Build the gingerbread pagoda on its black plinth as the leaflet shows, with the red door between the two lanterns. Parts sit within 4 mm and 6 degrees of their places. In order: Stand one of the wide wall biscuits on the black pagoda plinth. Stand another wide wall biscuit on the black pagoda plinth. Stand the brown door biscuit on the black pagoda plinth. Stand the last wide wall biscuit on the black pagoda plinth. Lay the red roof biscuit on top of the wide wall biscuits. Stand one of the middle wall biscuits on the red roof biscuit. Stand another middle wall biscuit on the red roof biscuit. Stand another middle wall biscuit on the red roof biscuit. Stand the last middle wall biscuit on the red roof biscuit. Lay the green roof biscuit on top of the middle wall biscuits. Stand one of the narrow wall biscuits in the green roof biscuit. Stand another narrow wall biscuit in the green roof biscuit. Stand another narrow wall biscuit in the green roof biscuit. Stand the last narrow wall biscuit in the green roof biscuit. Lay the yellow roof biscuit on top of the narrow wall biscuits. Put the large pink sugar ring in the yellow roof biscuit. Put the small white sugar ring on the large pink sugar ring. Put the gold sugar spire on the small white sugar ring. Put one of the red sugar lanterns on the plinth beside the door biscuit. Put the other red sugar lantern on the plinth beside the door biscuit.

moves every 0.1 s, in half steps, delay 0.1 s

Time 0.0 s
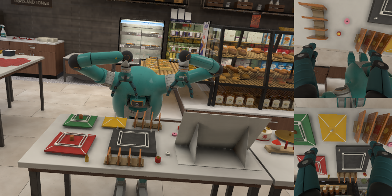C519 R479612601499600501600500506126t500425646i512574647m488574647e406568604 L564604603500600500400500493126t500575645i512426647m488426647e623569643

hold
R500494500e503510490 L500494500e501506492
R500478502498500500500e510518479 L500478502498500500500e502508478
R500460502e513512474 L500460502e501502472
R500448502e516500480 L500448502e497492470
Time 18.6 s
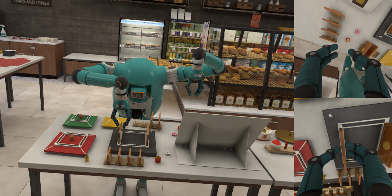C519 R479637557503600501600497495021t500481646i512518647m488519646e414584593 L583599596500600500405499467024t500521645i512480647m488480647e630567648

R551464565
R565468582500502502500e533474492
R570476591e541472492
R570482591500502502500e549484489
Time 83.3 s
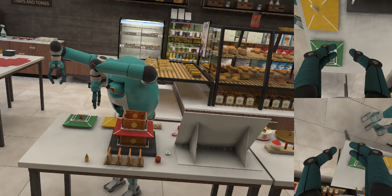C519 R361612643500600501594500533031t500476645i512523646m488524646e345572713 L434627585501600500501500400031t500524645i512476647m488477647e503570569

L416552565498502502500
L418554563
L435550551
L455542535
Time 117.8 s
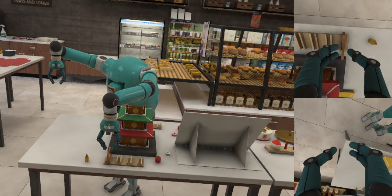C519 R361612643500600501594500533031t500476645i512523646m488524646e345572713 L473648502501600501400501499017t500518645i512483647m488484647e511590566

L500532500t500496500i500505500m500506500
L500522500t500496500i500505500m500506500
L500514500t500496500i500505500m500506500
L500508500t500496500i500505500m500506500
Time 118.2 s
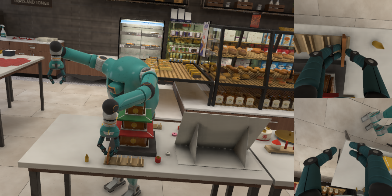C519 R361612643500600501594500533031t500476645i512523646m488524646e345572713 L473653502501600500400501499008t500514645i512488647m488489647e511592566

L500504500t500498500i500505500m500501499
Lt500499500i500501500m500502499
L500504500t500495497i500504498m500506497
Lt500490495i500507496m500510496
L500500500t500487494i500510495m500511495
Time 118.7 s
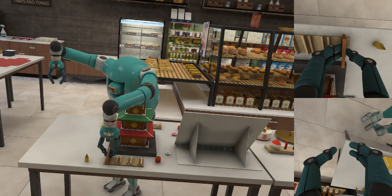C519 R361612643500600501594500533031t500476645i512523646m488524646e345572713 L473654502501600500400501499004t500513645i512491647m488491647e511592566

L498492500i500509496
L500482500m500510496
L500464500
L500452500
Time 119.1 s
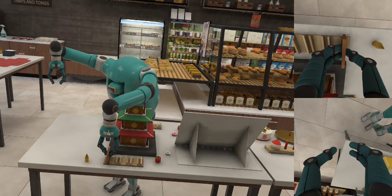C519 R361612643500600501594500533031t500476645i512523646m488524646e345572713 L473651502501600500400501499003t500512645i512491646m488492646e511590566

L500464500
hold
hold
hold
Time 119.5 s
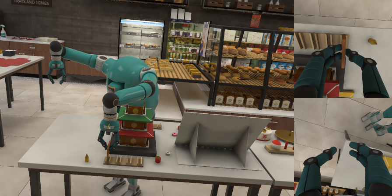C519 R361612643500600501594500533031t500476645i512523646m488524646e345572713 L473645502501600500400501499003t500512645i512491646m488492647e511588566

L500464504498520500500
L503426510498542500500
L508398521498554500500
L514386535498560500500e545442509
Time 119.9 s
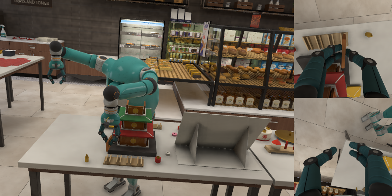C519 R361612643500600501594500533031t500476645i512523646m488524646e345572713 L474632505501600499403501525003t500512645i512491646m488492647e515582566

L521384546498566502500e556438512
L524388556500570502500e558452514
L527392563500572500500e552460517
L530400569500572500500e552466519
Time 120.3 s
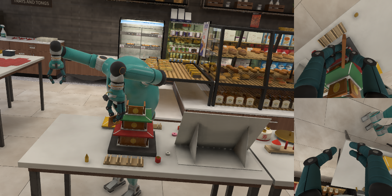C519 R361612643500600501594500533031t500476645i512523646m488524646e345572713 L478607516499600498428501570003t500512645i512491646m488492647e528571569

L532402577500572502500e555462522
L535410585500570502500e557466526
L540426594500566500500e562472530
L545442604502560500500e570474537
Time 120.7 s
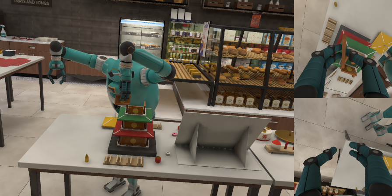C519 R361612643500600501594500533031t500476645i512523646m488524646e345572713 L486587535496600497473502596003t500512645i512491646m488492647e541563575

L550474611504548500500e579488540
L550506611504536502500
L544542592504520502500
L535568565
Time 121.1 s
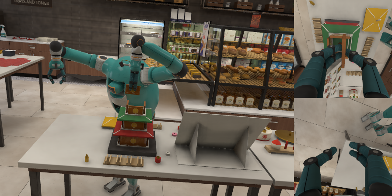C519 R362612643500600501594500533031t500476645i512523646m488524646e345572713 L496588557495600499501501600003t500512645i512491646m488492647e559563585

L522578532
L511574507
L504546498
hold
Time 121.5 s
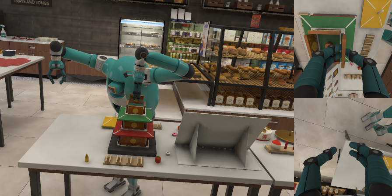C519 R361612643500600501594500533031t500476645i512523646m488524646e345572713 L499602561495600500501500600003t500512645i512491646m488492647e567566590

hold
hold
L500506498496498500500
L500510496492498503500
L500512498
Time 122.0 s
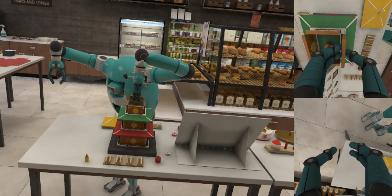C519 R361612643500600501594500533031t500476645i512523646m488524646e345572713 L499603561495600498500502600003t500512645i512491646m488492647e568566591

L500512498
L498510498
L500508500
L502506502
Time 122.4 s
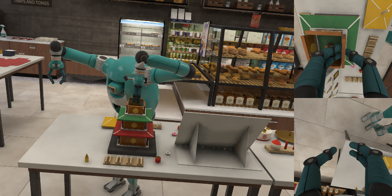C519 R361612643500600501594500533031t500476645i512523646m488524646e345572713 L499605560494600497500503600003t500512645i512491646m488492647e568566591

L502504502
L504504500
L506506499
L500508500499500492500
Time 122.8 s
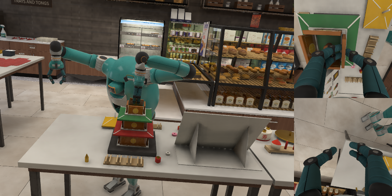C519 R361612643500600501594500533031t500476645i512523646m488524646e345572713 L500606560494600497500503600003t500512645i512491646m488492647e569566592

L494510499499500486500
L494506499499500488500
L498502498
hold
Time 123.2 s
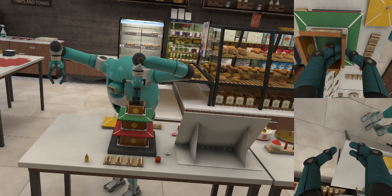C519 R361612643500600501594500533031t500476645i512523646m488524646e345572713 L499608560502600496501504600003t500512645i512491646m488492647e566566589

hold
L500502500t500491496i500507497m500507497
Lt500497499i500502499m500503499
Lt500501500i500499500m500499500
Lt500502500i500498500m500498500
L500494500t500503500i500497500m500497500
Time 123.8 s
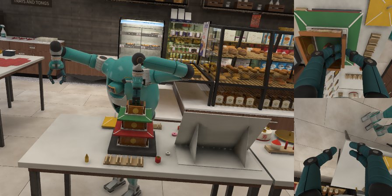C519 R361612643500600501594500533031t500476645i512523646m488524646e345572713 L499608560502600496501504600006t500513645i512490646m488491647e566566589

L500484500t500504500i500496500m500496500
L500464500t500508500i500492500m500491500
L496452502t500504500i500495500m500494500
L474460517502502500500t500510500i500488500m500487500
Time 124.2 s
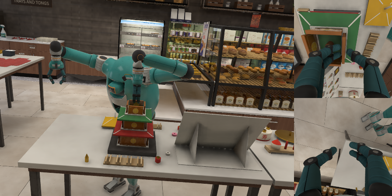C519 R361612643500600501594500533031t500476645i512523646m488524646e345572713 L499601560501600496500504600019t500520645i512484646m488484647e564565588

L445476534502506500500t500516500i500482500m500482500
L417496551502510500500t500524500i500475500m500476500
L400512561502512500500t500527500i500472500m500473500e425490458
L398530563502510500500t500528500i500471500m500471500e421492460
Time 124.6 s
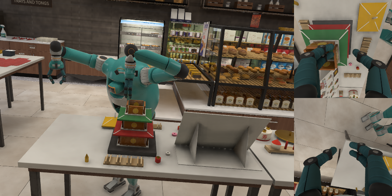C519 R361612643500600501594500533031t500476645i512523646m488524646e345572713 L482599570501600497507502600063t500541645i512461647m488462647e552564580

L400544563502510502500t500528500i500474500m500471499e418500463
L406560560502512502500t500525500i500474500m500477500e418506467
L412572558502512502500t500516500m500485500
L419580551502512502500m500490499
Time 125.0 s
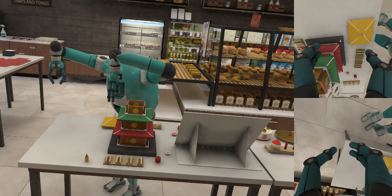C519 R361612643500600501594500533031t500476645i512523646m488524646e345572713 L461611583501600498516502599126t500573646i512429647m488431647e533565572

L428588544502512502500t500503499
L449582532502510502500t500501500
L472570519502508502500m500499500
L489540507
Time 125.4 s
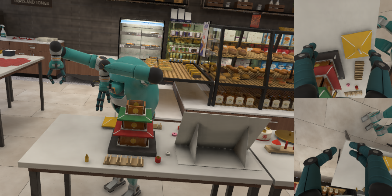C519 R361612643500600501594500533031t500476645i512523646m488524646e345572713 L449629591501600500523500597126t500575646i512426647m488426646e519572568

hold
hold
hold
B499499504
B496498517
